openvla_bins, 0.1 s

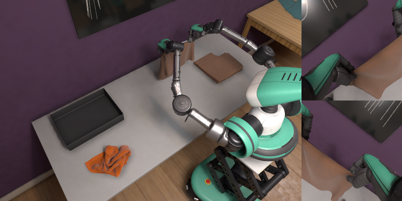R 267 -412 1499, -24 47 85, -64 -73 22, 4, tips 16 31 124, 22 50 126, 5 51 127, -13 47 122, -27 88 110. L 95 -313 1433, -5 37 93, 46 83 -31, 0, tips 16 -35 124, 22 -51 126, 2 -49 126, -13 -48 122, -28 -49 109. Base. Camera 1279, 0 -60 -80

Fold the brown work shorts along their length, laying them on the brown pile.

128 128 128 128 128 128 0 128 128 128 128 128 128 128 128 128 128 128 128 128 128 128 128 128 128 128 128 128 0 128 128 128 128 128 128 128 128 128 128 128 128 128 128 128 129 120 128
